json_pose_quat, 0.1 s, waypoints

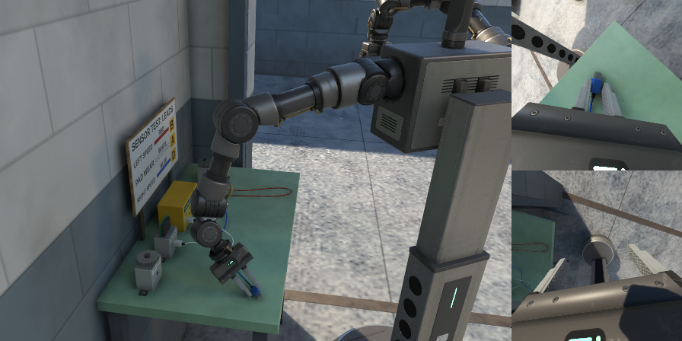R 549 -112 436, 0 0 -100, 0 -100 0, 110. L -43 620 24, -34 -52 -78, -14 85 -51, 21. Camera -951 980 869, 83 -33 -44, -36 -93 3
{"right": {"position": [0.549, -0.112, 0.436], "rotation": [0.000, -1.000, 0.000, 0.001], "gripper": 0.110}, "left": {"position": [-0.043, 0.620, 0.024], "rotation": [0.185, 0.022, -0.944, 0.273], "gripper": 0.021}}

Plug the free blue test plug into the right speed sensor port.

{"right": {"position": [0.549, -0.111, 0.436], "rotation": [0.000, -1.000, 0.004, 0.000]}, "left": {"position": [-0.044, 0.618, 0.021], "rotation": [0.186, 0.026, -0.945, 0.269]}}
